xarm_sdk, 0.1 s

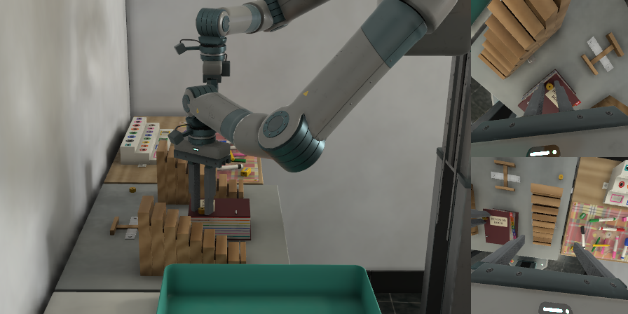R 516 -216 213, 0 0 -100, -1 -100 0, 128. L 536 50 80, 0 0 -100, 84 -54 0, 27. Base. Camera 477 1567 760, -1 -94 -34, -100 1 1
right.set_servo_cartesian([515.8, -216.1, 213.3, -179.9, 0.0, -0.4])
right.set_gripper_position(849)
left.set_servo_cartesian([535.8, 49.7, 80.3, -180.0, -0.3, 57.2])
left.set_gripper_position(178)
base.move(0.0, 0.0, 0.0)

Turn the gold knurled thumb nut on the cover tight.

right.set_servo_cartesian([515.7, -216.2, 213.3, -179.9, 0.1, -0.4])
left.set_servo_cartesian([535.7, 49.1, 80.3, -179.9, -0.3, 44.7])
left.set_gripper_position(78)
